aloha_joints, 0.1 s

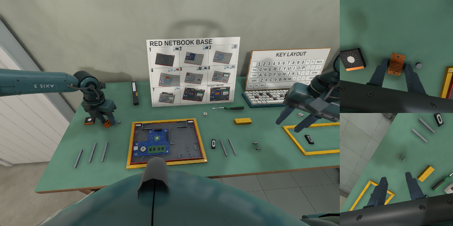R joints 76 91 -69 124 -86 95 75, 325 -392 974, 0 0 -100, 66 75 0, 39. L joints 100 39 -124 89 -82 62 30, 502 237 835, 1 0 -100, -28 -96 0, 38. Torso joints 375. Base. Head -5 48. Camera 108 -7 1302, 67 -6 -74, -9 -100 0
[1.737, 0.687, -2.172, 1.558, -1.427, 1.075, 0.516, 0.35, 1.318, 1.590, -1.206, 2.165, -1.505, 1.659, 1.302, 0.36, 0.375, 0.000, 0.000, 0.000, -0.085, 0.837]

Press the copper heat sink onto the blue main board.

[1.737, 0.687, -2.172, 1.558, -1.427, 1.075, 0.515, 0.03, 1.318, 1.590, -1.206, 2.165, -1.505, 1.659, 1.302, 0.36, 0.375, 0.000, 0.000, 0.000, -0.085, 0.837]
